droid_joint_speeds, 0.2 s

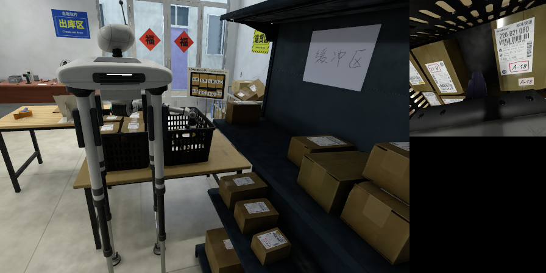R joints 26 80 97 87 111 87 -23, 470 -526 184, 21 0 -98, -98 6 -21, 0. Torso joints 678. Base. Camera -1138 4 901, 85 -35 -39, -36 -93 5

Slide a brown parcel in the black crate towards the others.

[-0.03, -0.12, -0.14, -0.02, -0.29, -0.04, 0.11, 1.00, 0.000, 0.000, 0.000, 0.00]
